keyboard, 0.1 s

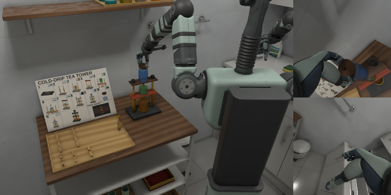R 612 451 1178, 0 100 0, 1 0 100, 81, tips 13 -10 103, 18 89 104, 3 90 105, -11 90 102. L -18 546 1261, -2 100 1, 56 2 -83, 51, tips 13 -7 105, 20 -70 105, 5 -70 105, -8 -36 47. Base. Camera 879, 0 52 85, 100 0 0

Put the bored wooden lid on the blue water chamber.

L> f2 w1 l1 x14
